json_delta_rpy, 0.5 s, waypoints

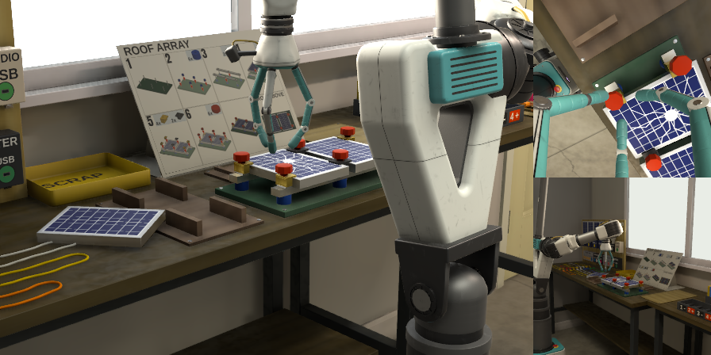R 481 -112 112, 0 0 -100, 51 -86 0, 42, tips 0 -27 199, 24 14 200, -24 13 199. Base. Camera -681 981 525, 71 -65 -29, -68 -74 0

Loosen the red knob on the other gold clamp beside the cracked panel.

{"arm": {"position": {"x": 44.4, "y": -0.3, "z": 0.3}, "rotation": {"roll": 0.1, "pitch": -0.2, "yaw": -69.8}, "index": {"index_x": 0.1, "index_y": 0.0, "index_z": -0.1}, "middle": {"middle_x": -0.1, "middle_y": 0.0, "middle_z": -0.1}}, "base": {"forward": 0.2, "left": -0.2, "turn_left": 0.0}}
